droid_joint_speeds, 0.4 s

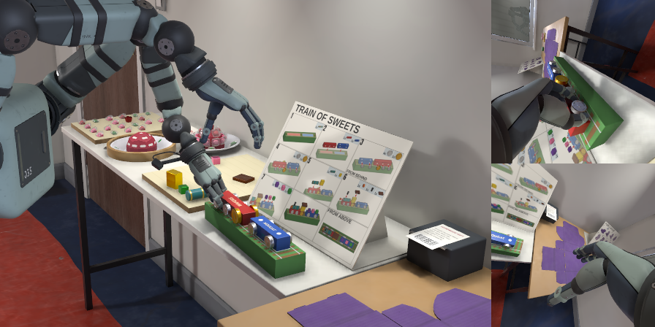R joints 152 11 49 88 55 -26 -14, 550 -89 328, 0 0 -100, 100 0 0, 81, tips 13 -10 103, 18 89 104, 3 90 105, -11 90 102. L joints 134 0 -33 128 -55 20 -87, 461 255 63, 35 24 -91, -56 83 1, 18, tips 14 -19 105, 13 -61 106, 5 -37 57, -8 -35 51. Torso joints 624. Base. Camera 729 -1238 685, -12 94 -33, 99 13 1

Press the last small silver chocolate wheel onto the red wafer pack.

[0.00, 0.00, 0.00, 0.00, 0.00, 0.00, 0.00, 0.00, 0.000, 0.000, 0.000, 0.000, 0.000, 0.000, 0.000, 0.000, 0.000, 0.000, 0.000, 0.000, 0.04, -0.04, -0.01, 0.15, -0.03, 0.04, -0.09, 0.73, -0.001, 0.003, 0.000, 0.000, 0.000, 0.000, 0.000, 0.003, 0.010, 0.000, 0.003, 0.009, -0.001, 0.000, 0.000, 0.000]
